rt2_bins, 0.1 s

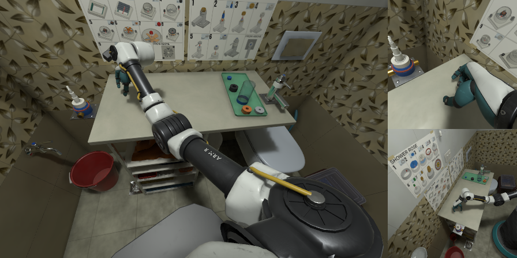R 743 -105 52, -4 35 -93, 99 10 0, 34, tips 15 13 124, 15 81 126, 6 43 74, -10 40 66, -22 39 60. Base. Head -34 45. Camera 126 -48 474, 48 -39 -78, -55 -83 8

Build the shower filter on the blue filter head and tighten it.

0 125 109 127 130 128 122 171 129 131 128 128 126 128 128 128 128 128 128 128 128 128 128 128 128 128 128 128
